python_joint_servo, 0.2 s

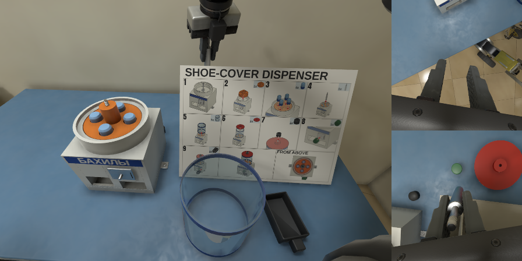R joints 119 36 -113 79 -80 78 44, 577 -232 260, 32 -5 -95, -8 -100 3, 17. L joints 132 61 -97 117 -57 98 -4, 340 217 332, 8 -15 -98, -89 -46 0, 30. Torso joints 300. Base. Head -20 44. Camera 117 -28 457, 67 -25 -70, -34 -94 0
right.servo_j([2.077, 0.634, -1.970, 1.378, -1.404, 1.353, 0.760])
right.gripper.move(0.017)
left.servo_j([2.310, 1.071, -1.688, 2.036, -0.994, 1.704, -0.063])
left.gripper.move(0.030)
torso.move(0.300)
base.move(0.000, 0.000, 0.000)
head.move(-0.350, 0.769)

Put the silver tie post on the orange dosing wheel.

right.servo_j([2.072, 0.537, -1.908, 1.335, -1.371, 1.362, 0.686])
right.gripper.move(0.000)
